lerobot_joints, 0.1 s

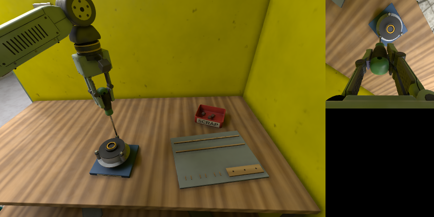R joints -68 116 73 84 65 108 91, 699 170 251, 0 0 -100, -90 44 0, 31. Torso joints 609. Base. Camera 359 -165 511, 75 30 -58, 33 -94 -6
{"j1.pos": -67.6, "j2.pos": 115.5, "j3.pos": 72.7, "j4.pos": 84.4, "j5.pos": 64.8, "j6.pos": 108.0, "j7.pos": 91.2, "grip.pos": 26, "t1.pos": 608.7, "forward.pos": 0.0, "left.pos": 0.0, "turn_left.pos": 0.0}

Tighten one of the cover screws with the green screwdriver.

{"j1.pos": -68.6, "j2.pos": 117.6, "j3.pos": 74.7, "j4.pos": 84.7, "j5.pos": 62.7, "j6.pos": 105.9, "j7.pos": 63.7, "grip.pos": 18, "t1.pos": 608.7, "forward.pos": 0.0, "left.pos": -0.1, "turn_left.pos": 0.0}
